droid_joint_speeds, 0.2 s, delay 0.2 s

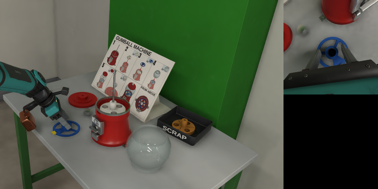R joints -56 -10 132 -40 51 -89, 424 334 36, 54 -10 -84, -19 -98 0, 62. Camera 101 -700 776, 48 73 -48, 86 -50 9

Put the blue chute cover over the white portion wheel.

[0.00, 0.00, 0.00, 0.00, 0.00, 0.00, 0.44]
